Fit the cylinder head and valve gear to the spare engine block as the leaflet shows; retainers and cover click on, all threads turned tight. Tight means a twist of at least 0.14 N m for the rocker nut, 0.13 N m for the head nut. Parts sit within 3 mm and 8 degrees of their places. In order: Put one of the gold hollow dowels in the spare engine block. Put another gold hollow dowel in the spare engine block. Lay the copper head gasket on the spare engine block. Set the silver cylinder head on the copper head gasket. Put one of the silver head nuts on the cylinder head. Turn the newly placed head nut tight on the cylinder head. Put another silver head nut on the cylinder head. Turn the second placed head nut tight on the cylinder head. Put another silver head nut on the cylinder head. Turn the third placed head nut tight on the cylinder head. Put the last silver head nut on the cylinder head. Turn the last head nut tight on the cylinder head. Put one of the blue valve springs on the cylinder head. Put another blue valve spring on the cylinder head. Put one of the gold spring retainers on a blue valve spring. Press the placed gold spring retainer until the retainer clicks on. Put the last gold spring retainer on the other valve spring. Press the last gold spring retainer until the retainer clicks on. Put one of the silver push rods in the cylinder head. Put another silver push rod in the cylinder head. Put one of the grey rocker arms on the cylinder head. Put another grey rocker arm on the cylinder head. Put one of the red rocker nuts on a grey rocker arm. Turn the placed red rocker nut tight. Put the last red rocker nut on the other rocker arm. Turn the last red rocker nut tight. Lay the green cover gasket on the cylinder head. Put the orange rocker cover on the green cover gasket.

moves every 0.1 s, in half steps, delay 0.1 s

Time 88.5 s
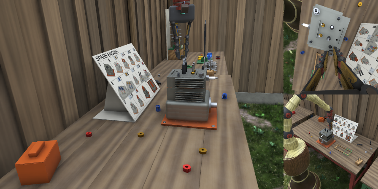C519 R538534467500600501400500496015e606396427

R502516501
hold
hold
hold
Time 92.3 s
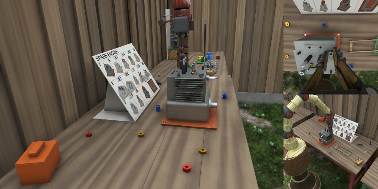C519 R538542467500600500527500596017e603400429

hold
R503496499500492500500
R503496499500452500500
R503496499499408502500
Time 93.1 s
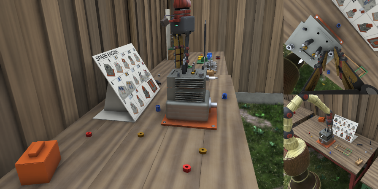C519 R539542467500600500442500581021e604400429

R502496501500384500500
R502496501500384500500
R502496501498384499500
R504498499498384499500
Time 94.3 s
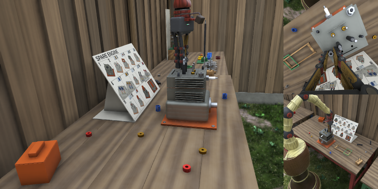C519 R539542467500600500429500430016e604399429

hold
R503496499500508500500
R503496499500548500500
R503496499500592500500
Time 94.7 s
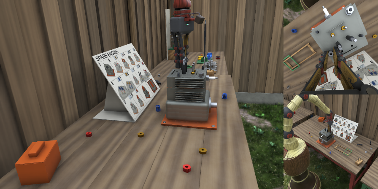C519 R539542467500600500419500441015e603399429

R503496499500614500500
R503496499500616500500
R501496498500616500500
R501496498500618500500
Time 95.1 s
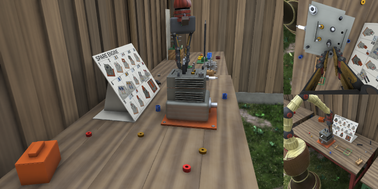C519 R539542467500600500401500512015e604399429

R501496498501618498500
R501496498501616498500
R500496500500616500500
R500496500502618501500
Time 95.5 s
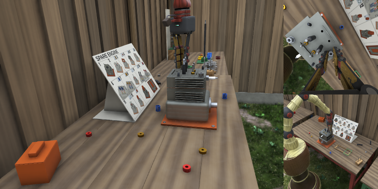C519 R539542467500600500445500584015e603399429

R500496500502618501500
R500496500502608501510
R502496501500568500506
R502496501500526500500
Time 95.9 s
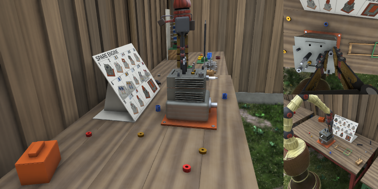C519 R539542467500600500522500597015e603399429

hold
hold
hold
R503498499500490500500
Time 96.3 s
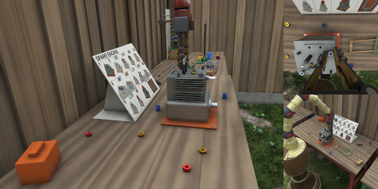C519 R538542467500600500528500596021e603399429

R503496499500450500500
R503496499500408500500
R503496499499388502500
R503498499499384502500
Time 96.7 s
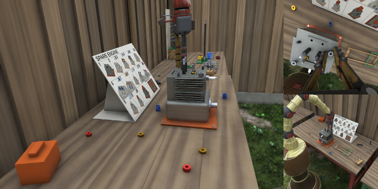C519 R538542467500600500482500598021e603399429

R503496499500384500500
R503496499500382500500
R502496501500382500500
R502498501500384500500
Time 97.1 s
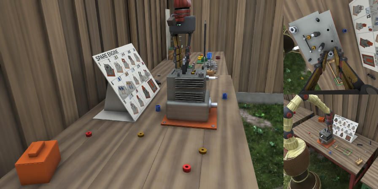C519 R538542467500600500413500549021e604399429

R502498501500384500500
R503496499498384499500
R503496499498384499500
R502496501500390500487
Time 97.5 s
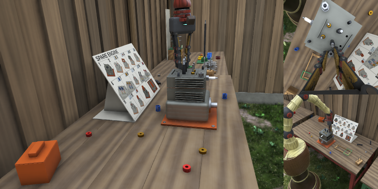C519 R539542467500600500406500465021e604399429

R502498501500430500500
R503496499
hold
hold
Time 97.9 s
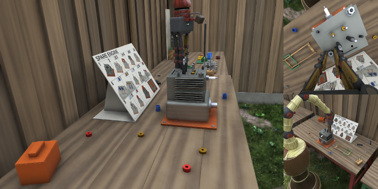C519 R539542467500600500428500430020e603399429

hold
hold
hold
hold
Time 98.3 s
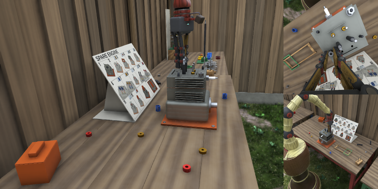C519 R539542467500600500428500430015e603399429

hold
R503498499500548500500
R503498499500596500500
R501498498502614501500
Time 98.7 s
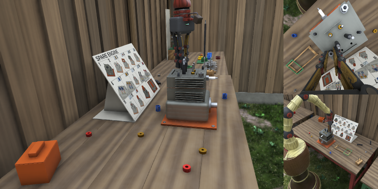C519 R539542467500600500409500459015e603399429

R501498498502616501500
R500498500502618501500
R500498500500618500500
R500498500502616501500
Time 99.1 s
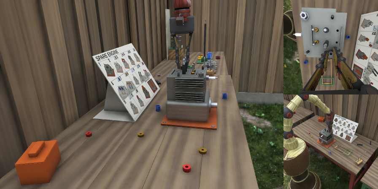C519 R539542467501600500410501543015e603400429

R502498501502616501500
R502498501502616501500
R502498501502618501500
R502498501502618501500
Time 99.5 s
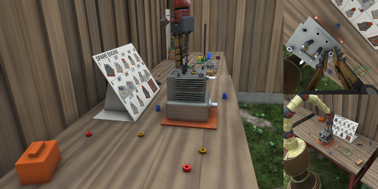C519 R538542467501600500475500597015e603400429

R502498501502608501510
R502496501502568501506
R502496501502526501500
hold
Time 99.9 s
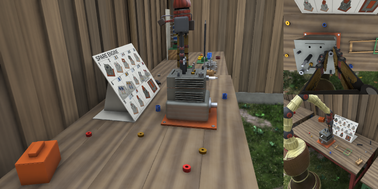C519 R538542467500600500527500596017e603400429

R503498499500492500500
R503498499500450500500
R503496499500408500500
R503496499500386500500
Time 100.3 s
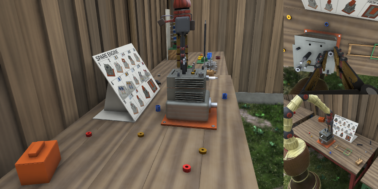C519 R538542467500600500503500600021e604400429

R503496499500382500500
R503498499498384499500
R502496501498384499500
R502496501500384500500
